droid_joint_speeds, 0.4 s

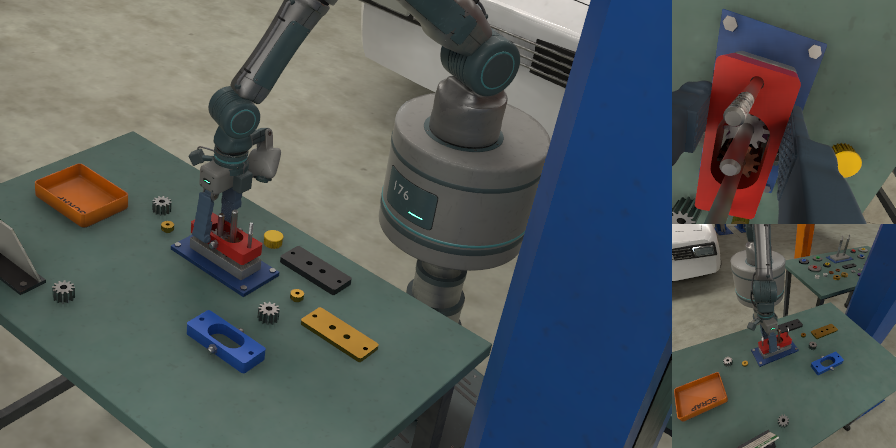R joints 9 45 102 0 32 -111, 578 -90 62, 0 0 -100, -98 -20 0, 56. Torso joints 244. Base. Camera 1520 1192 1170, -57 -60 -56, -77 63 12

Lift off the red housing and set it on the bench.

[0.00, -0.31, 0.00, 0.00, 0.30, 0.00, 0.49, 0.000, 0.000, 0.000, 0.000]
